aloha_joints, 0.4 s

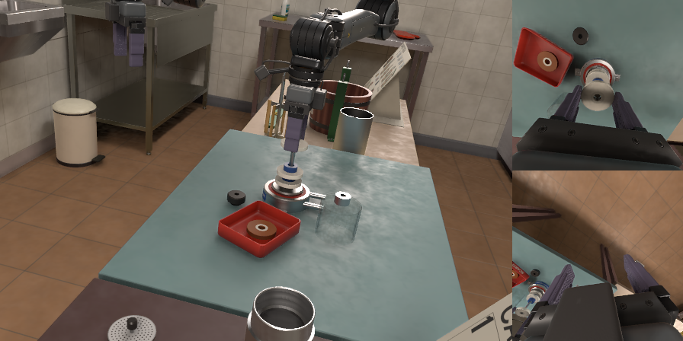R joints -8 7 -14 116 18 -107 27, 370 -212 240, 0 0 -100, -50 -87 0, 94. L joints -13 2 -7 104 8 -91 99, 355 220 146, 0 0 -100, -98 -18 0, 57. Torso joints 711. Camera 1213 515 492, -83 -36 -43, -45 89 12
[-0.224, 0.031, -0.120, 1.824, 0.147, -1.596, 1.733, 0.61, -0.134, 0.131, -0.239, 2.020, 0.310, -1.871, 0.479, 1.00, 0.711]

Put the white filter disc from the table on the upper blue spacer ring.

[-0.215, 0.010, -0.105, 1.708, 0.147, -1.488, 1.714, 0.55, -0.134, 0.131, -0.239, 2.020, 0.310, -1.871, 0.479, 1.00, 0.711]
